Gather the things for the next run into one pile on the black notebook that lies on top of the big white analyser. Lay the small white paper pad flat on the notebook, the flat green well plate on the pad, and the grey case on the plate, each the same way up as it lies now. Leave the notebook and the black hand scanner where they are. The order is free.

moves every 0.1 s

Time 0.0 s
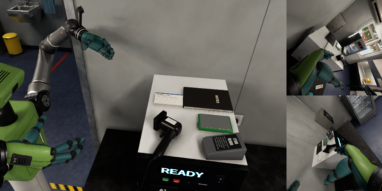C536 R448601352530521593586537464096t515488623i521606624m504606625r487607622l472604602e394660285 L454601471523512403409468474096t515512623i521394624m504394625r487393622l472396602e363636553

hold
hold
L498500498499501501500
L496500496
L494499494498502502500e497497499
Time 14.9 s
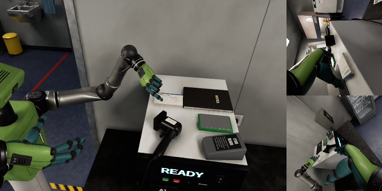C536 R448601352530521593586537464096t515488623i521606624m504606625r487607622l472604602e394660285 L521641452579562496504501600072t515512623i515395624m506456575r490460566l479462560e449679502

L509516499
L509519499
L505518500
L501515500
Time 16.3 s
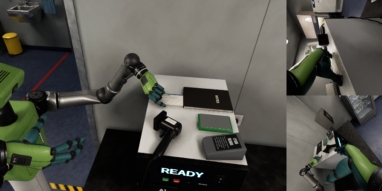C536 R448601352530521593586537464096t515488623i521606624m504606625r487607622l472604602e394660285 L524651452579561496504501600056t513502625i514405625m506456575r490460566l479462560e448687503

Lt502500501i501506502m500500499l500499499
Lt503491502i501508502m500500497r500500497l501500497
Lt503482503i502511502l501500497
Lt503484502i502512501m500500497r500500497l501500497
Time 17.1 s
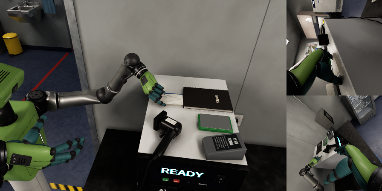C536 R448601352530521593586537464096t515488623i521606624m504606625r487607622l472604602e394660285 L524651452579561496504502600053t513500626i514409626m506456568r490461560l479461555e448687503

L500501499
L497494500i501514500m500500497r500499498l500499498
L492484500
L491470499t501487501m500500497r500499499
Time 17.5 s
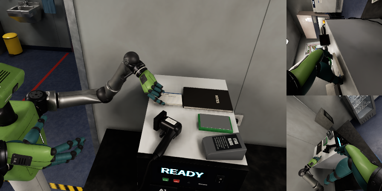C536 R448601352530521593586537464096t515488623i521606624m504606625r487607622l472604602e394660285 L523648452579562496504502600053t515500626i515410626m506456565r490460558l479460553e448684503

L497463497
L516469494t498487501m500499498r500499499l500499499
L535482492
L546496492
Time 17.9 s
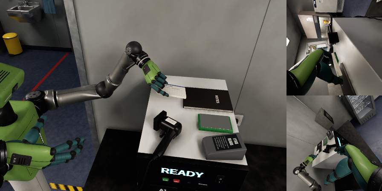C536 R448601352530521593586537464096t515488623i521606624m504606625r487607622l472604602e394660285 L529636449578562496504501600053t515500626i515410626m506455563r490459557l478459552e450671496

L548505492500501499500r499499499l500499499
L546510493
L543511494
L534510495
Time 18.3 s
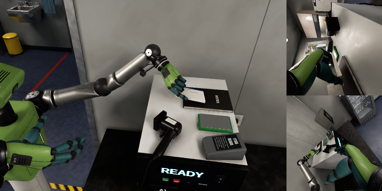C536 R448601352530521593586537464096t515488623i521606624m504606625r487607622l472604602e394660285 L549639446578562495506501600053t514500626i515410626m506455562r490458556l478458551e450658484

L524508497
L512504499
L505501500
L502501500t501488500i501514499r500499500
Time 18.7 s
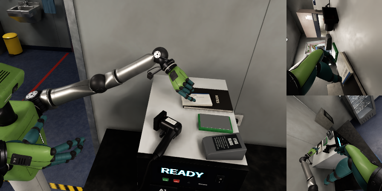C536 R448601352530521593586537464096t515488623i521606624m504606625r487607622l472604602e394660285 L555642445579562495505501600037t514490627i515421626m506455562r490458556l478458551e448649478

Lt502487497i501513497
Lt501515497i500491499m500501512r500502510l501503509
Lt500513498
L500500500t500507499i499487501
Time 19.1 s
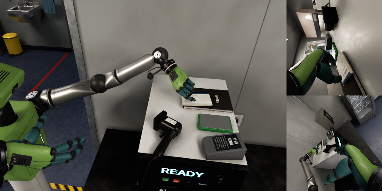C536 R448601352530521593586537464096t515488623i521606624m504606625r487607622l472604602e394660285 L555642445579561495505501600042t515494625i516419625m506457572r490460563l479461558e448649478

Lt500498499i500495500r500500502
L499501501t500503500i500493500r500500501
L497502503t500507500i500492500
L495503504500499499500
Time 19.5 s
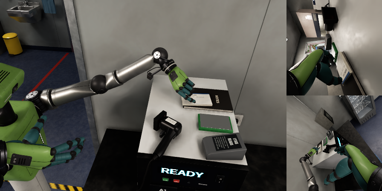C536 R448601352530521593586537464096t515488623i521606624m504606625r487607622l472604602e394660285 L555642446579561495505501600049t515497624i515409625m506456574r490460566l479461560e449652479

L495502504t500501500i499500500
L497502503t500504500i500496500
Lt500509500i500491500
Lt500511499i500489499
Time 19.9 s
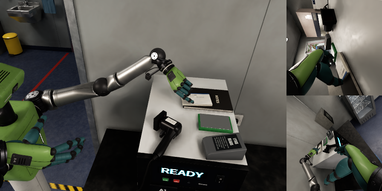C536 R448601352530521593586537464096t515488623i521606624m504606625r487607622l472604602e394660285 L553643447579561496504501600059t515503624i515402626m506456574r490460566l479461560e450658483

hold
hold
Lt500501500
hold
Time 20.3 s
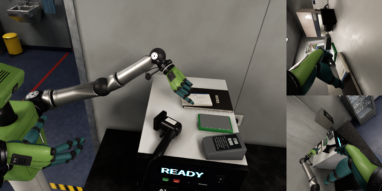C536 R448601352530521593586537464096t515488623i521606624m504606625r487607622l472604602e394660285 L553643447579561496504501600070t515511623i515396624m506456574r490460566l479461560e450658483

hold
hold
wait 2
L499507500
L498514500
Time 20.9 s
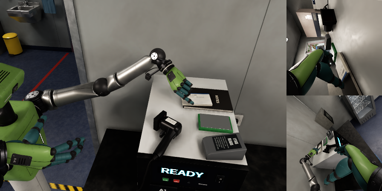C536 R448601352530521593586537464096t515488623i521606624m504606625r487607622l472604602e394660285 L553644447579561496504501600069t515510624i515396624m506456574r490460566l479461560e451659483

L500515500
L501511500
L501506499
hold
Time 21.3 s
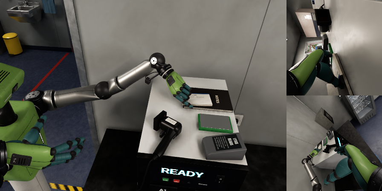C536 R448601352530521593586537464096t515488623i521606624m504606625r487607622l472604602e394660285 L553648447580560496504501600070t513511623i515396624m506456574r490460566l479461560e451665485

hold
L501501500499500500500t502500500
Lt503499500
Lt502498501i500503501
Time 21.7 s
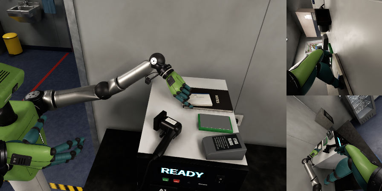C536 R448601352530521593586537464096t515488623i521606624m504606625r487607622l472604602e394660285 L553648447580560496504501600070t513511623i515397624m506456574r490460566l479461560e451665485

Lt502492501i500508501
Lt501487502i500512501
Lt502485501i500511500
Lt503487501i501497500
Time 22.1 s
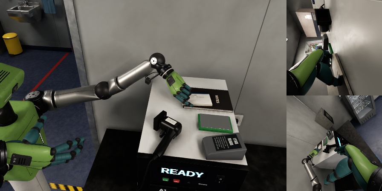C536 R448601352530521593586537464096t515488623i521606624m504606625r487607622l472604602e394660285 L553648447580560496504502600054t512500624i514408625m506456574r490460566l479461560e451665485

Lt503495500i501498500
L500502500500500500500t503496501i501509501m500500499r500500499l500500499
Lt503489501i501518500m500500497r500500497l501500497
Lt503483501i501521500
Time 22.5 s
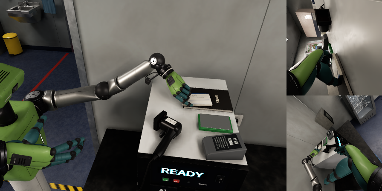C536 R448601352530521593586537464096t515488623i521606624m504606625r487607622l472604602e394660285 L553648447580560496504501600052t512499624i514409626m506456572r490460564l479461558e452665485

Lt503481501i501517500m500500497r500500497l501499497
Lt504480500i502517500m500500497r500500497l501499497
Lt504481500m500500497
Lm500500497r500500497l500500498
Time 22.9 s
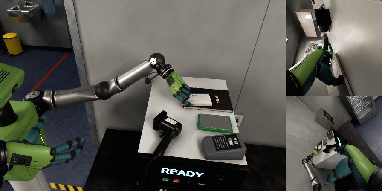C536 R448601352530521593586537464096t515488623i521606624m504606625r487607622l472604602e394660285 L553648447580560496504501600051t512499624i515409625m506456569r490460561l479460555e452665485

L501501500
L501498500i501518500m500500497r500499497l500500498
L501495500500502500500
L502495499500505500500t502481500m500500497r500499498l500499498
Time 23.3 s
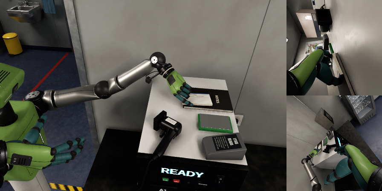C536 R448601352530521593586537464096t515488623i521606624m504606625r487607622l472604602e394660285 L554647447580560494506501600051t515498624i515409626m506456565r490459558l479460553e451663485

L503497498500507500500
L503500497500506500500t500481500m500499498r500499499l500499499
L502502498500505500500
L501504499
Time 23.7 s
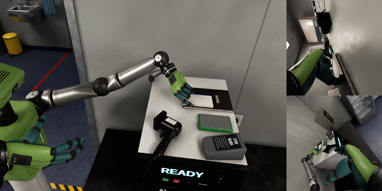C536 R448601352530521593586537464096t515488623i521606624m504606625r487607622l472604602e394660285 L554648445579560487515501599052t514498624i515409626m506455563r490458557l478459551e450656481

L500504500t499481500r499499499l500499499
hold
Lt501482500i501518500
L501501500
